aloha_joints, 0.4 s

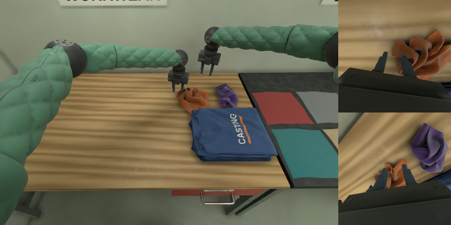R joints 91 31 -108 72 96 -73 -118, 958 -219 932, 0 0 -100, -39 -92 0, 40. L joints 84 13 -107 69 90 -70 42, 900 -55 847, 0 0 -100, -27 -96 0, 39. Torso joints 746. Base. Head 0 48. Camera 147 -2 1502, 66 0 -75, 0 -100 0
[1.463, 0.219, -1.862, 1.208, 1.575, -1.229, 0.733, 0.35, 1.582, 0.549, -1.883, 1.255, 1.669, -1.272, -2.052, 0.37, 0.746, 0.000, 0.000, 0.000, -0.002, 0.839]

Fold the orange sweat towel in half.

[1.462, 0.223, -1.862, 1.210, 1.574, -1.228, 0.732, 0.35, 1.581, 0.544, -1.882, 1.252, 1.668, -1.273, -2.049, 0.37, 0.746, 0.000, 0.000, 0.000, -0.002, 0.839]
